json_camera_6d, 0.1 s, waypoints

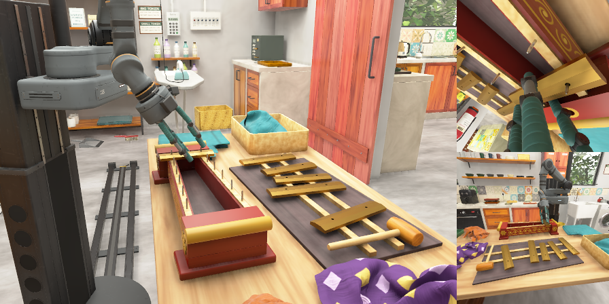R -107 -5 1043, 53 74 42, -81 59 -1, 54. Base. Camera 440, 0 -95 -32
{"arm": {"position": [-0.107, -0.005, 1.043], "rotation": [0.251, 0.335, -0.908, -0.808, 0.589, -0.006], "gripper": 0.054}, "base": [0.000, 0.000, 0.000]}

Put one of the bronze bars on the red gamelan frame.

{"arm": {"position": [-0.104, -0.036, 1.033], "rotation": [0.250, 0.338, -0.907, -0.807, 0.590, -0.002], "gripper": 0.054}, "base": [0.000, 0.000, 0.000]}
